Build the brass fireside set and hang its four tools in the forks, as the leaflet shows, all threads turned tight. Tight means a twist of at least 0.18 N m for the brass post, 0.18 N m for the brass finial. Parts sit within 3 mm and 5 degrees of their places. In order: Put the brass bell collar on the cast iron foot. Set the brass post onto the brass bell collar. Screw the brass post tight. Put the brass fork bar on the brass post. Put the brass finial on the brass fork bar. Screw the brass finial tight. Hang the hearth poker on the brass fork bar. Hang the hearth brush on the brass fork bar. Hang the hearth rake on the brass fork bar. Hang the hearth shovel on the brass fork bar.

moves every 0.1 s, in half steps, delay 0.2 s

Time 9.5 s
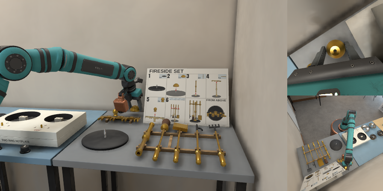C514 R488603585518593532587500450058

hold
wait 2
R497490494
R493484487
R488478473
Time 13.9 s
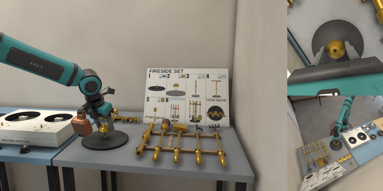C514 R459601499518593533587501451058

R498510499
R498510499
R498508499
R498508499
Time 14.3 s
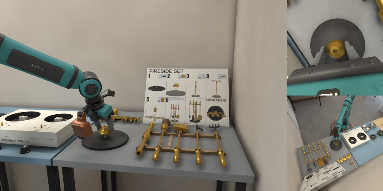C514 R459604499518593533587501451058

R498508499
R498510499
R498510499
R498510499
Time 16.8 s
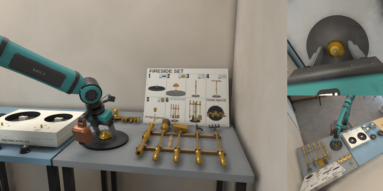C514 R459608499518593533587501451076

R508444490492500493500
R520434488485498490494
R540430485475496484500
R559432484464494482500
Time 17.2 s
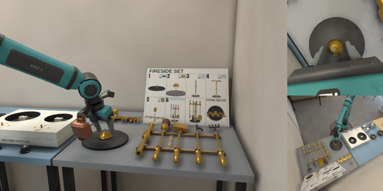C514 R459601498520593531587498451058

R581440485452492483500
R597450490442490489500
R607470493438488500500
R610486495438486514500
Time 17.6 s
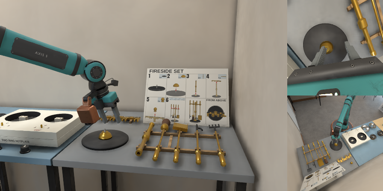C514 R470590495528596510588479458058

R605506496445486529500
R597520499453488540500
R580528501466490545500
R565530502477492542500
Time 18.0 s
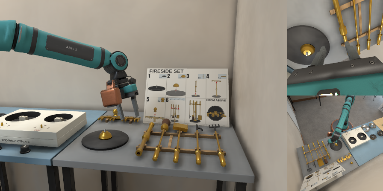C514 R489588494518596478594476474058

R546524500486494533500
R529518498491496525500
R514508499
R503502499
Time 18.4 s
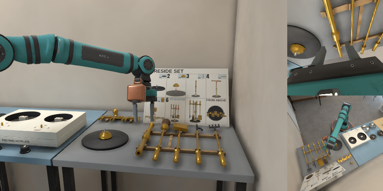C514 R501593495497593465598496481058

hold
hold
R498504499
R497510496
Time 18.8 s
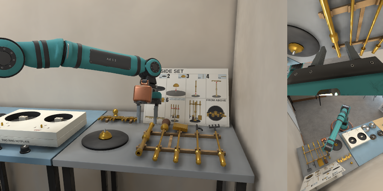C514 R502594495493593463598500481058

R497524494500502500500
R497532489500502500496
R495542488
R496546486500500500494
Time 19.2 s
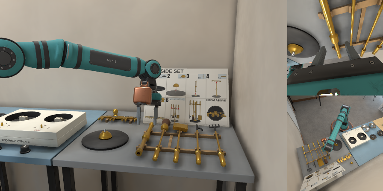C514 R502597494493593463598500481058

R495544488
R495542488
R496534491
R496528491
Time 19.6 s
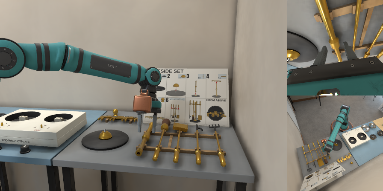C514 R502606492493593463598500481050

R497518494
R498510495
hold
R498500499
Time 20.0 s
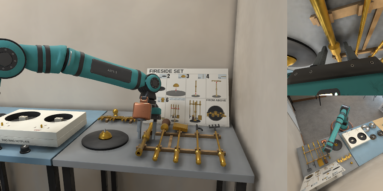C514 R501611491493593463598500481050

R498498499500500500460
R496498498500500500460
R496496498500500500460
R498496499500500500467
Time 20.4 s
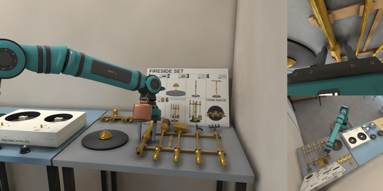C514 R501611491493593463598500481041

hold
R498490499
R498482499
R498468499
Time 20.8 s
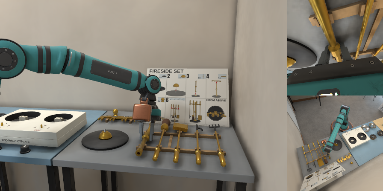C514 R501612491492593463598500481032

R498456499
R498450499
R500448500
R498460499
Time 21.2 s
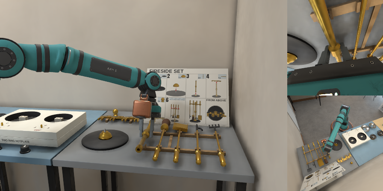C514 R501606491493593463598500481032

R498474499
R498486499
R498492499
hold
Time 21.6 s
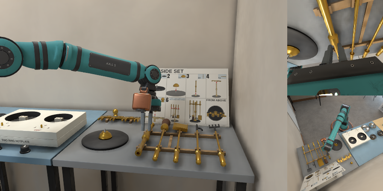C514 R501600491493593463598500480000

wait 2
R498496499500500500540
R498496499500500500540
R498496499500500500540
R498498499500500500531
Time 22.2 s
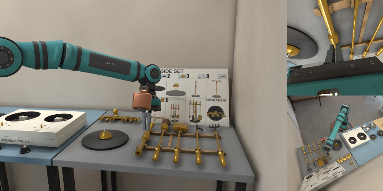C514 R501600491493593463598500481027

hold
hold
R498500499
R497504501
R496512503500500500496
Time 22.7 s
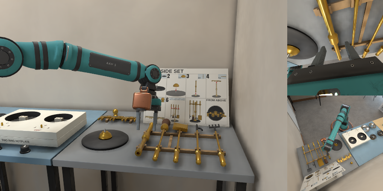C514 R501600491492593463598500480058

R495520504
R496528503500500500497
R497534501
R497532496
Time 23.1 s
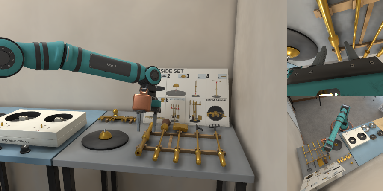C514 R501603491492593463598500481050

R497528494
R497520494
R496514495
R497508496
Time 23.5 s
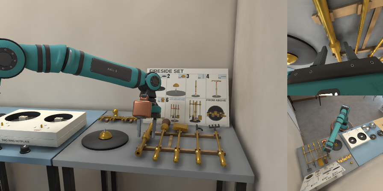C514 R501610491492593463598500481051

hold
hold
R498496499500500500460
R498496499500500500460
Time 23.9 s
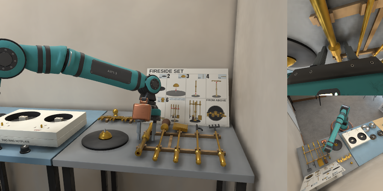C514 R501611491492593463598500480051

R498496499501500498461
hold
hold
R498490499
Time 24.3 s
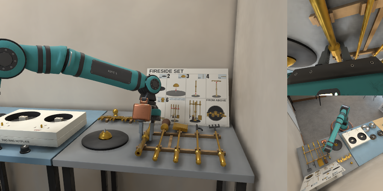C514 R501611491493593463598500480032

R498484499
R498470499
R496458498
R498450499
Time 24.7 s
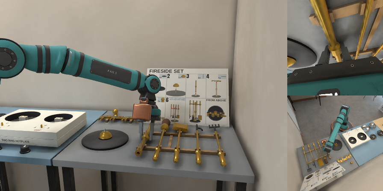C514 R501610491493593463598500481032

R497448501
R497456501
R497468501
R498482499
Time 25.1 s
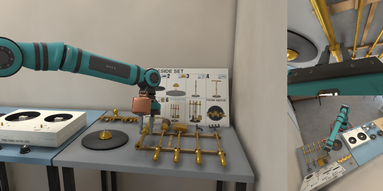C514 R501603491493593463598500480032

hold
hold
R498494499
hold
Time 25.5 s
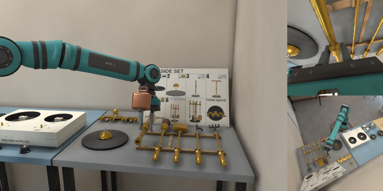C514 R501600491493593463598500480032

hold
R496486500503502499500
R490476501508502498500
R477460505522506494500
R461444508537508491500
R445424513556512485500
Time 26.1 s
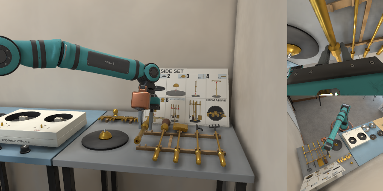C514 R499598491493595468598500479032

R431408517571516480500
R423398519582518475500
R419394519587520470500
R416394520589518467500
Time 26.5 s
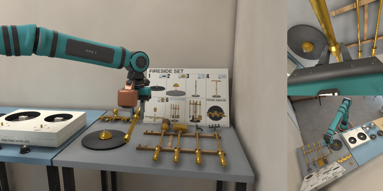C514 R489584494503600507595499470032

R412396518590520465500
R414404514586518465500
R422420509576518466500
R428436506566516468500
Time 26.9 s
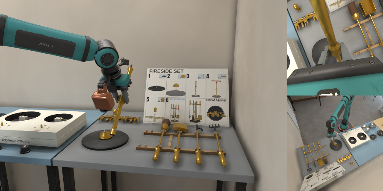C514 R474567498526579555591499459032

R435456505557514472500
R441472504550514475500
R456494501536510481500
R471508498523508487500
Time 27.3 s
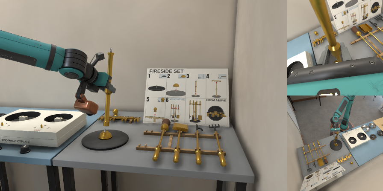C514 R463558500544548576587499451032

R485514498
R492512498
R494508499
R496502498
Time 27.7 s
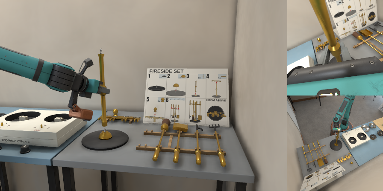C514 R459560500549538579585500447032

hold
hold
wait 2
R498498499503500499500
R498502499
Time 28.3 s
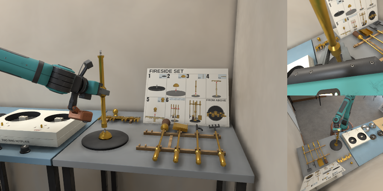C514 R459561500549538579585500448032

R498506499
R496506498501500498500
R496508498
R496508498
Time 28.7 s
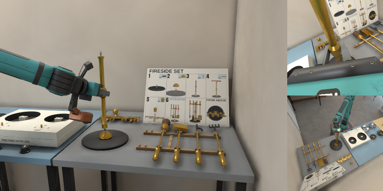C514 R459563500549537579585500448032

R498508499
R498506499
R498506499
R496504498
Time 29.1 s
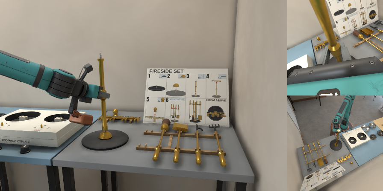C514 R459565500549537579585500448032

R496504498
R498496499
hold
hold
hold
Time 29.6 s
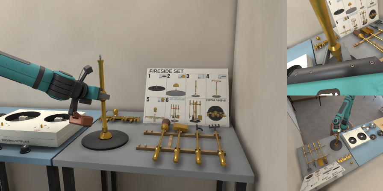C514 R459566500549537579585500448032

hold
hold
R498496499500500500521
hold
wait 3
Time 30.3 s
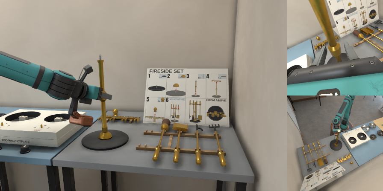C514 R459565500549537579585500448053

hold
R499490497499500502500
R499480497496500503500
R498464499493500505500
R496450498487500507500
R496434498484500509500
